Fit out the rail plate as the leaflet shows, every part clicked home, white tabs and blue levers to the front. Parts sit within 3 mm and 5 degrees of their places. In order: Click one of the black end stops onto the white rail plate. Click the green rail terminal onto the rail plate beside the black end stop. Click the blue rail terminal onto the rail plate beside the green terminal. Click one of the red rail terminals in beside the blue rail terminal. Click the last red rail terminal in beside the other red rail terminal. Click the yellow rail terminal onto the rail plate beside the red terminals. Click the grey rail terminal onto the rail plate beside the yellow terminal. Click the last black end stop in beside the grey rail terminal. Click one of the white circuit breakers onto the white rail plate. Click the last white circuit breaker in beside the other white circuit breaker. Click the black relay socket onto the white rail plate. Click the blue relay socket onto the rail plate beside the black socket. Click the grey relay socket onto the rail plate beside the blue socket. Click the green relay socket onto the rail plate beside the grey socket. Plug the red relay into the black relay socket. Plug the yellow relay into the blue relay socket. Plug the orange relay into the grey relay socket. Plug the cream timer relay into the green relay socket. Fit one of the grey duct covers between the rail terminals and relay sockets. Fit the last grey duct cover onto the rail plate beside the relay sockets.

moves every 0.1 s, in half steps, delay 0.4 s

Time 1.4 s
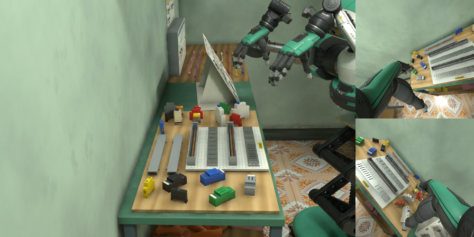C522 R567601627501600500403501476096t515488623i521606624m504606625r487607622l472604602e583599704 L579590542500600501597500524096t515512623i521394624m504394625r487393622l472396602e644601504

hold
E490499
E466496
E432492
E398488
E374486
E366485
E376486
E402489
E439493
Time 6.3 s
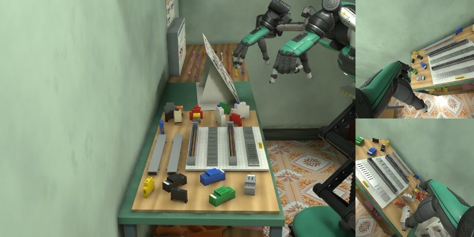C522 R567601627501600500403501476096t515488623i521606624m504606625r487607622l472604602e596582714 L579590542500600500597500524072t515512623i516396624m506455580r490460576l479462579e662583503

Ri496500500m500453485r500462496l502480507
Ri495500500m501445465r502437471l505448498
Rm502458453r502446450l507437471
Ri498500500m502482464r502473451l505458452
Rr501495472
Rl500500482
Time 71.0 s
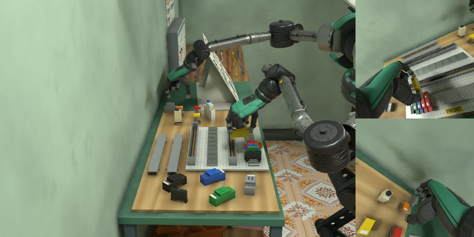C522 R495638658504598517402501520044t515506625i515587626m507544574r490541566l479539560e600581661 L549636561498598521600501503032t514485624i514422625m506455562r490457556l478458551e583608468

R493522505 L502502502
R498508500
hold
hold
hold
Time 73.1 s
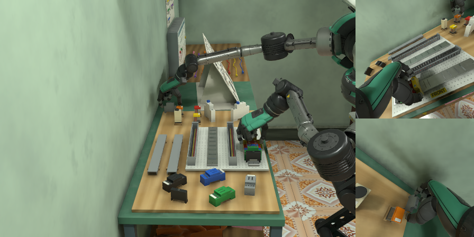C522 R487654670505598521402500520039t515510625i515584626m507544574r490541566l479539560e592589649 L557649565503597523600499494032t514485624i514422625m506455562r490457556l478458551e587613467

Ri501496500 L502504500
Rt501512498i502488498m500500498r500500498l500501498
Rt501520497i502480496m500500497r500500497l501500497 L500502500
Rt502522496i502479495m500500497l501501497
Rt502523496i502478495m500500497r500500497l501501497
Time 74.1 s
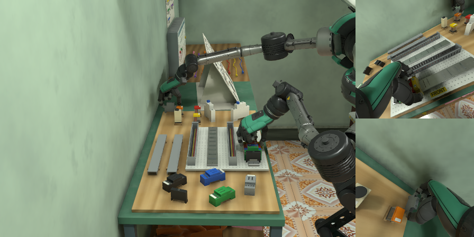C522 R487654670505598521402500520032t515514624i515577625m507544570r490541562l479540556e592589649 L557651565503597523600499494032t515485624i514422625m506455562r490457556l478458551e587614467

hold
Rm500500497r500501498l500501498
L498506500
R500498500m500501498r500501498 Lt500482497i502516497
R500484500 L500504500t500494500i501505500
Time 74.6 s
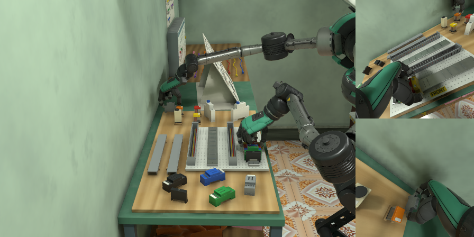C522 R487654670505598521402500520032t515514624i515577625m507544566r490541559l479541553e592589649 L557652565503597523600499493032t515485624i515422625m506455562r490457556l478458551e588615467

R502464498 L500502498t500501500i500499500
R508436486 L500500498t500501500i500499500
R518418474e524454540 L500498498t500501500i500498500
R527424460500498500500 L500484498t500501500i500498500e493488497
R539448448 L497466494t500505500i500494500m500501502r500501501l500501501
R549474432500498498500 L485450484498502500500t500507500i500494500m500501506r500500503l500500503
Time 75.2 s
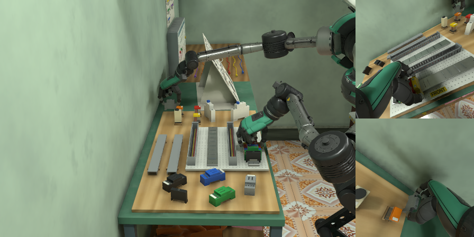C522 R488649669505598521402500520032t515514624i515577625m507545563r490542556l478541551e592588651 L557652565503597523600499494034t515487624i515421625m506455562r490457556l478458551e588615467

R556490419500498498500 L472446470498506500500t500505500i500495500r500502506l500501504
R566498403500496498500 L457460453496508501500t500502500m500500506r500501503l501502506
R574500391498496498500 L442482437494510501500t500499500m500500506r500503504
R581502384498496498500e517494515 L425494420492512499500r500502504l500500502
R582502381500496498500e507492507 L414496408490514502500m500500503l500500502
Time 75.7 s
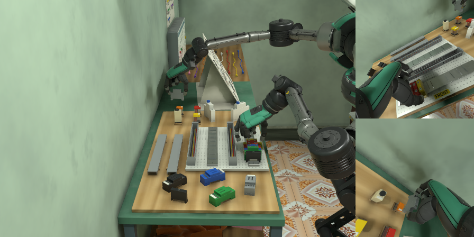C522 R496635656504598521402500519032t515514624i515577625m507545563r490542556l478541551e600579661 L555644563503597522600499493043t515493625i515415625m506456566r490458558l478458553e586611466

R582502379500496498500e498494498 L407496401490516502500e527460448
R582500379500496498500e488498490 L404500397490516502500t500498500i500504500m500500501r500499502l501501502e525464457
R582500379499496496500e478500482 L402496398491516504500i500503500e519470468
R584504379499496496500e469502473 L406498399491516504500t501491500i501510500m500500499r500499499l501500499e513480479
R582502379500496498500e461500464 L406496399491516506500t500497500i500501500m500500501r500499500l501500500e506482489
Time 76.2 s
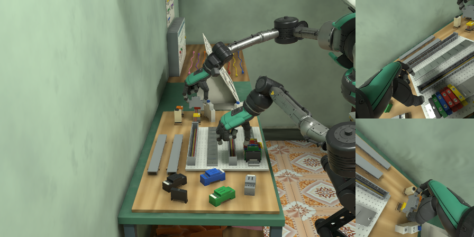C522 R516635628503598521401499515032t515514624i515577625m507545563r490542556l478541551e606578667 L537641544504599515598499482043t515493624i515414625m506456573r490461565l478460558e591603454

R582502381500496498500e455500453 L409500403491514506500t500494500i500507500m500500499l500500499
R579502386e452502448 L419498413491512506500t500502500i500496500m500500501r500500501l500500501
R573502395500496498500e450504438 L432500429492512503500i500497500
R563502409 L448508446494510503500
R553500423500498498500 L463518462494506503500
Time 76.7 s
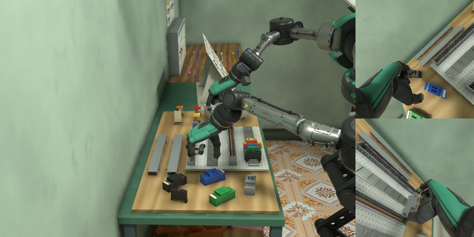C522 R536635598502598521401500512032t515514624i515577625m507545563r490542556l478541551e601578662 L512641517503600506595499468034t515487625i515420625m506456574r490460565l479461559e595596447

R542498440500498498500 L480528477
R534500453 L492532489498502502500
R523508469 L498522498
R513514481 L500508502
R504512491
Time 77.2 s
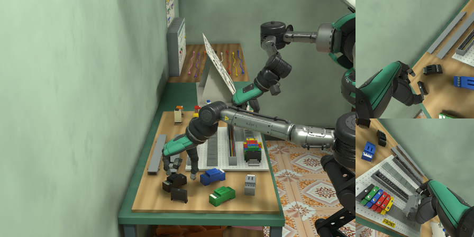C522 R553635574502598521400500510032t515514624i515577625m507545563r490542556l478541551e589579648 L497643501501600500592500461037t515489625i515417625m506456574r490460566l479461560e592595449

hold
R502500500 L500498500
hold
hold
hold
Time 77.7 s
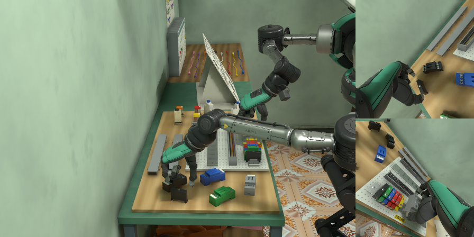C522 R557638568503598521400501509032t515514624i515577625m507545563r490542556l478541551e586581641 L497647501500600500592500460037t515489625i515417625m506456574r490460566l479461560e592597449

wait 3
R500508498502498500500 L500514498
R500516498 L500528498
R500522500502500500500 L500534498500498498500
R500524500e499504496 L500528498t500497500i500503500
R502528500 L500520500500500500500t500495500i500505500
R502530498 L500510500i500505500
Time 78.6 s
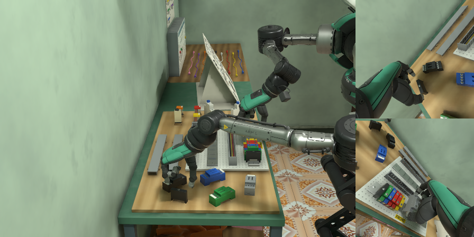C522 R557639568503598522400501508032t515514624i515577625m507545563r490542556l478541551e586581641 L497649500500600500592500460037t515489625i515417625m506456574r490460566l479461560e592597449

R502528498 L500504500t500496500i500505500
R500522498 Lt500496500i500505500
R500516500 Li500505500
R500510500 Lt499500500i500500501
R500506500 Lt500493499i501507499m500500499r500500499l500500499
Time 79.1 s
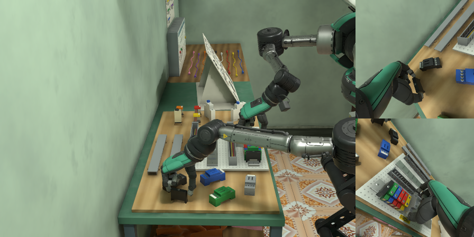C522 R557645568503597523400501509032t515514624i515577625m507545563r490542556l478541551e585583640 L496654500500600500592500460031t515485625i515422625m506456574r490460566l479461560e592599450

R502506500 L502500500t501484497i502515497m500500497r500500497l500500497
R502506500 Lt502478495i503522494l501500497
R500504500 Li502520495m500500497r500500497
Rt503524496r499501500 Lt502477495i502522495m500500497r500500497l501499498
Lm500500497l501500498
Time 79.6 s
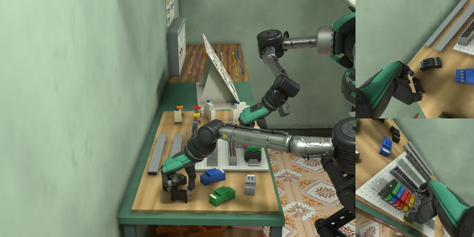C522 R557649568503597522400501509032t515514624i515577625m507545563r490542556l478541551e585586639 L496655500500600500592500460027t515483625i515425626m506456574r490460566l479461559e592599450

Lt502478495m500500497r500500497l500500498
Lm500500497r500500497l500500498
R500500500
R500502500 Lm500500497r500499497l500499498
R500506500
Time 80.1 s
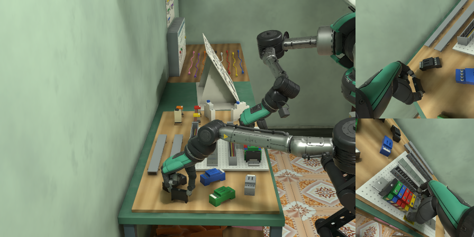C522 R557650568503597522400501509032t516514624i515577625m507545563r490543556l478541551e585586639 L497655500500600500592500460025t515481624i515426625m506456569r490460561l479460555e592599450

R500508500 Lm500500497l500499498
R500508500
Lm500499498r499499499l500499499
hold
hold
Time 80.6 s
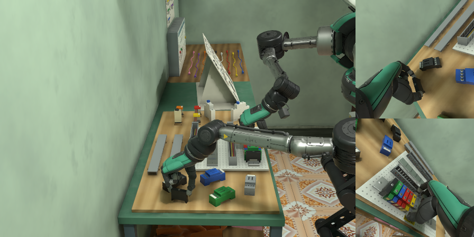C522 R557651567503597522400501509032t516514624i515577625m507545563r490543556l478541551e586586639 L497655500500600500592500460025t515481624i515426625m506456565r490459557l479459552e592599450

R500502500t501512499i501489499 Lr500498499
R500500500t500501500i500500501
Rt500499500i500501500
R500498502t500498500i500501500 L500496500
R501484504t500498500i500502499 L505482505500498500500
R500464510500502500500t500498500i500502500e502478512 L513464514
R501440528498510500500t500493500i500508500m500499504r500499502l500499502e509468527 L526436530500496500500
R499428553496518501500t500496500i500507500m500499506r501497504l501498505e521466547 L536418544500494500500
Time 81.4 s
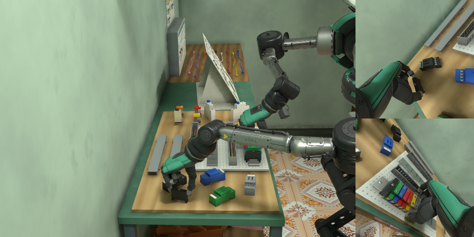C522 R557651567503597522400501509035t515512625i515578626m507545563r490543556l478541551e586587639 L497655500500600500592500460026t515481624i515426625m506455562r490457556l478458551e592599450

R501440585492530501500r500498506l500499504e539476570 L550424560500492500500
R502464613490540502500m500500506r500499503e558490585 L562448574500492500500
R502484634491548504500m500500506r500500502l500500502e574496594 L575474590498490498500
R502496646491552504500r500500502e588498594 L583492601498488498500
R503500652491552506500e602500589 L588502604500486498500
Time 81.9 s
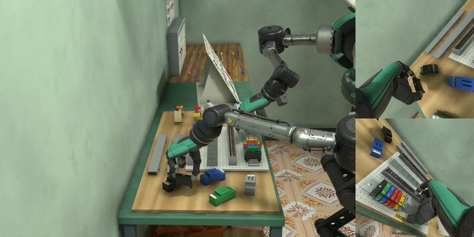C522 R557640573504598521401501515043t515506625i515585625m507544566r490541558l478540553e588581645 L501643506500600500593500463026t515481624i515426625m506455562r490457556l478458551e593596448

R503498652491552508500t500502500i501496500r500500504l501499503e608500578 L588502604500486500500
R503498650491554508500t500507500i501491500e605498562 L588500604500486500500
R503500642493552507500t500511500i500487500e596498548 L588500606500488498500
R502500624495544507500t500510500i500487500 L586500604500488498500
R502498599497534507500t500509500i500490500 L584500603500488500500
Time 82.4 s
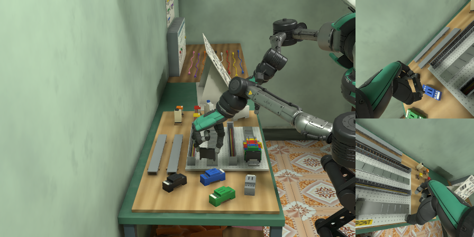C522 R558636607507599509416501554044t515506625i514587625m507544574r490540563l478540557e608580668 L520636529500600500596500472026t515481624i515426625m506455562r490457556l478458551e591596451

R502502569499524504500t500509500i500496500 L578502594500488500500e461516590
R501502540499516504500t500500499i500498500 L570500583500488500500e467510587
R499500518500508502500t501507498i501490498m500500499r500500498l500501498 L555498567500492498500
Rt500503500i500499500m500500501r500499500l500501500 L544500551500494498500
Rt500506499i500496499m499500500r500500499l500500499 L528506533
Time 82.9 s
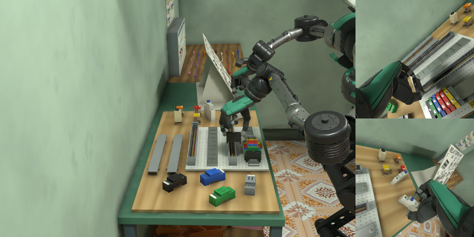C522 R558636640502600500444501583025t515518625i515571625m507544574r490540566l479539560e632579680 L543636556500600500599500484026t515481624i515426625m506455562r490457556l478458551e581602467

Rt499498501i499504501m500500501r500500501l500500501 L518510519500498500500
Rt500502500i500498500 L508510509
Rt501508498i501492498m500500498r500501498l500500499
Rt500500501i500502500m499500500r500500501l501500500 L500502502
Rm500500501r500500501
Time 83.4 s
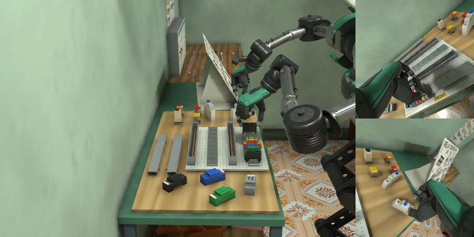C522 R558636646500600500450500587015t515525624i516566625m507544574r490540565l479539559e635580680 L556636571501600500600499491026t515481624i515426625m506455562r490457556l478458551e576604485

Rl500500501
Rt500498500
hold
hold
hold
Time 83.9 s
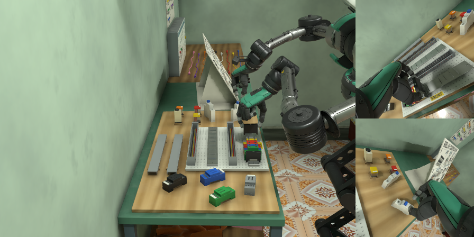C522 R558636645500600500450500587013t515527624i516566625m506544574r490540566l479539559e635580680 L557638573501600500600499491026t515481624i515426625m506455562r490457556l478458551e576605487

hold
R502514500 L502506500500500502500
R504530499 L502516498
R504538499 L502522498500500502500
R504536499 L500524498
R502526500 L500528500
R502518500t500503500i500499500 L500530498
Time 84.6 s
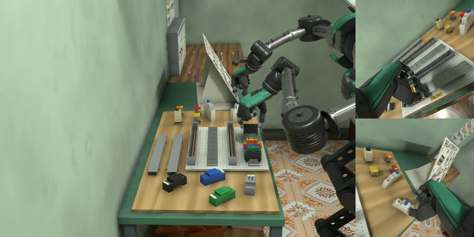C522 R558638645500600500450500587016t515525624i515568625m507544575r490540566l478539560e635580680 L558639573500600500600500491026t515481624i515426625m506455562r490457556l478458551e576605486

R500510500t500506500i500497500 L502528498
R500506500 L500522498
Rt500505500i500497500 L500516500
Rt500504500i500497500 L500510500
Rt500504500i500497500 L500508500
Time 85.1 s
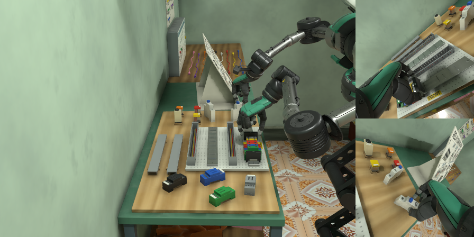C522 R559645645500600500450500587015t515526624i515568625m507544575r490540566l478539560e634582680 L558646573500600500600501491026t515481624i515426625m506455562r490457556l478458551e577608485

Rt500504500i500497500 L500506500
Rt500499500i500497500 L500506500
Rt500504498i500496499m500500499r500500499 L500504500
Rt501513496i501489497m500500497r500500497l501500498
Rt502521492i503483493
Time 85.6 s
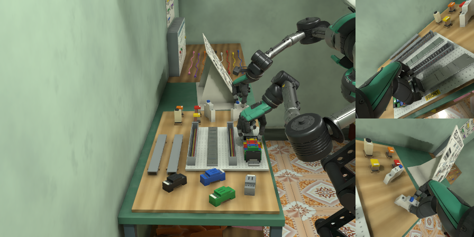C522 R559645645500600500450500587006t515533625i516564625m507544575r490540566l478539560e634582680 L558649573499600500600501491026t515481624i515426625m506455562r490457556l478458551e578610485

Rt502521492i503482493m500500497r500500497l501500497
Ri503481493m500500497r500500497 L500500498
Rm500500497r500500497l501500497
Rt502519493m500500497r500500497 L500504500
Rm500500497r500500497l500500498 L500506500e498496500
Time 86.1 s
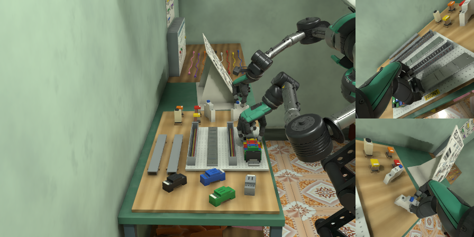C522 R559646645500600500450500587003t515535624i516562625m507544572r490540564l479539558e634582680 L558650573500600500600500491026t515481624i515427625m506455562r490457556l478458551e578610485

Rm500500497l500500498 L500508500
Rm500500497r500501497l500500498 L498510500
hold
Rm500500497l500501498 L500508498500498500500
hold
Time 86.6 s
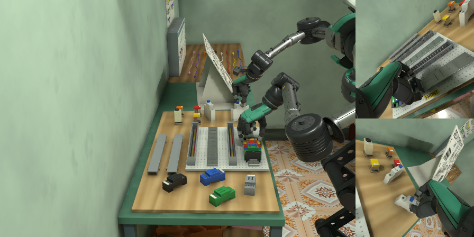C522 R559646645500600500450500587003t515535624i515562625m507544567r490540560l479539554e634582680 L558651573499600501600501491026t515481624i515427625m506455562r490457556l478458551e578610485

Rm500501498r499501499 L500508498500500500500
hold
Rr499501499l500501499
R498496498
R499482496500496500500
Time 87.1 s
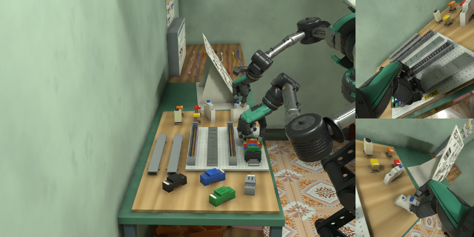C522 R559646645500600500450500587003t515535624i515562625m507544563r491541557l479540552e634582680 L558651573499600501600501492026t515482624i515427625m506455562r490457556l478458551e578610485

R499464494500490500500
R500444490500480500500
R499434482500470500500r500501500
R499448474500458500500
R500470467500448500500
R501490461500436500500
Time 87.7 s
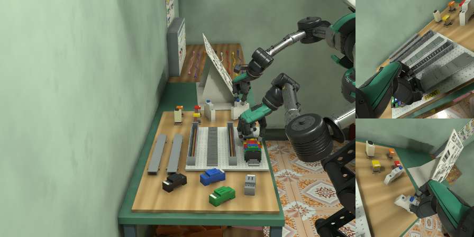C522 R559642645500600500448500585003t515535624i515562625m507545563r490542556l478541551e635581680 L558651573499600501600501491026t515482624i515427625m506455562r490457556l478458551e578610484

R500498457500428500500 Lt502483497i502516496
R501500451500420500500 L500504498t501494499i501506499
R501500447498414500500 L500500498t500501500i500499500
R501498447498410500500 Lt500501500i500499500
R501498447498410500500 L500498500t500502500i500498500
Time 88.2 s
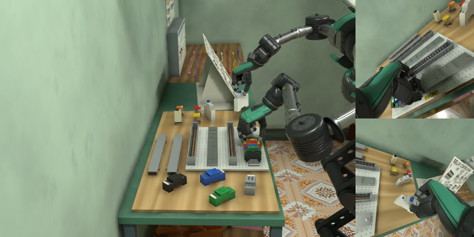C522 R559632638500600500418500558003t515535624i515562625m507545563r490543556l478541551e642579682 L558651573499600501600501491026t515482624i515427625m506455562r490457556l478458551e578610484

R503498447500412500500 L502484500t500502500i500498500
R503500447500412500500 L500464498t500505500i500493500m500501502r500501501l500501501
R501500447498410500500 L490432490500504500500t500505500i500493500m500501506r500501502l500500503
R500500445498410498500e452496494 L476412478500512500500r500502506l500501504e489456474
R501500447498416498500 L449412456500524500500m500500506r500501504l501503504e497448440
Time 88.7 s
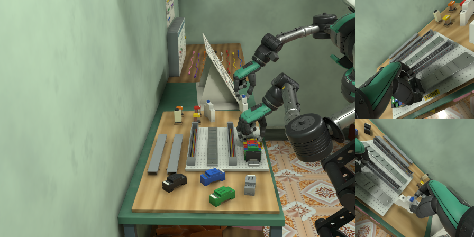C522 R559632624500600500401501486003t515535624i515562625m507545563r490543556l478541551e649579682 L558651573499600501600501492030t516485624i515425625m506455562r490457556l478458551e578610484

R501498451498420500500 L425430434500534498500t499500500m500500506r500502506l501502505e513452412
R502500457498430500500 L405458414500544498500m500500505r500501505e532464395
R501500461500440500500 L393482404500550498500
R501510469500452500500 L388496398500552500500m500500502r500500502l500500502
R500520478500462500500 L388498400500552500500t500497500i499503500r500500501
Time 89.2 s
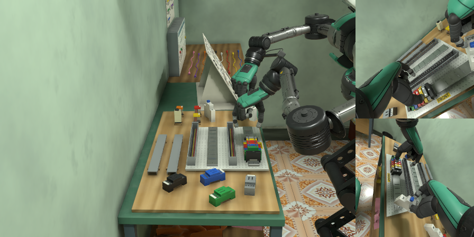C522 R560631611500600501440500420003t515535624i515562625m507545563r490543556l478541551e640578681 L552634568499600501599501483038t516490624i515418625m506456569r490459560l478460555e576602479

R502528487500476500500t501519493i503480492 L398498409500548500500t500495500i499505500
R501528492500486498500 L410498421502542500500i500505500
R501522496 L435500443502530502500t500496500i500505500
R502510498500498500500 L461500464500518502500t500496500i500504500
L483500485i500503500
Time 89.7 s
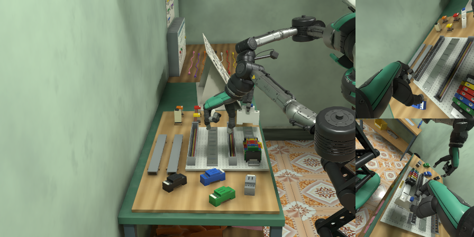C522 R560634602500600500486500401003t515535624i515562625m507545563r490543556l478541551e626580678 L525629544500600500583499444037t515489624i515418625m506456574r490460566l478461560e585595457

L495498495i500503500
L500500498500500500500t501491499i501510498m500500498r500500498l501500498
Lt500498500i500502500m500500499r500500501l501500500
Li500498500m500500501r500500501
Lm500500501r500500501l500500501
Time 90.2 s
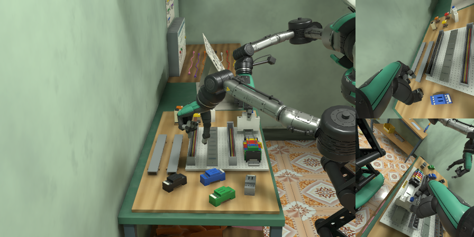C522 R560638601500600500493500400003t515535624i515562625m507545563r490543556l478541551e624581677 L511629531500600500567500426028t515483624i515425625m506456574r490460566l478461560e586594455

Lt500502500
hold
hold
R500502500496502501500
R500506502492506499500
